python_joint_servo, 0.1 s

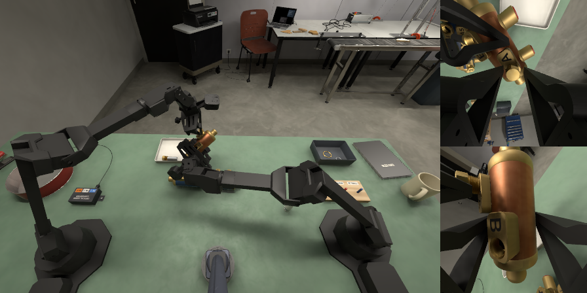R joints 75 52 49 -70 76 -31, 396 63 136, 93 -7 -37, -34 -58 -74, 54. L joints 48 25 61 4 74 -41, 419 53 203, 17 -30 -94, 98 6 16, 28. Camera -82 -3 666, 66 -3 -75, -4 -100 0
right.servo_j([1.309, 0.900, 0.863, -1.228, 1.329, -0.534])
right.gripper.move(0.054)
left.servo_j([0.834, 0.443, 1.059, 0.073, 1.297, -0.712])
left.gripper.move(0.028)

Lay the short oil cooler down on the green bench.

right.gripper.move(0.044)
left.servo_j([0.834, 0.443, 1.059, 0.071, 1.297, -1.110])
